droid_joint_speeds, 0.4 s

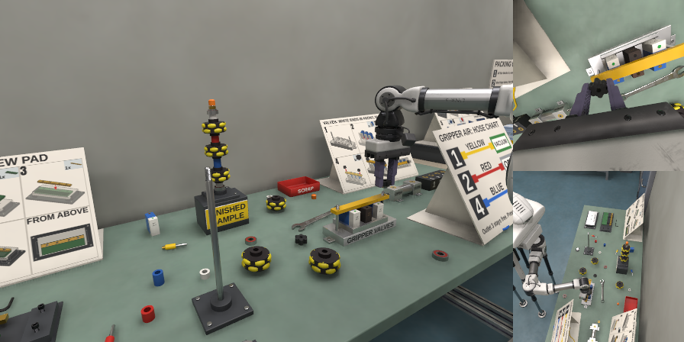R joints 71 95 -87 105 -85 92 -152, 709 -161 979, 1 -1 -100, -9 100 -1, 30. Torso joints 672. Base. Camera 82 355 1238, 93 -22 -28, -25 -97 -5

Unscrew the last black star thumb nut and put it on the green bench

[0.34, 0.06, 0.06, 0.66, 0.10, -0.04, 1.11, 0.99, 0.000, 0.000, 0.000, 0.000]
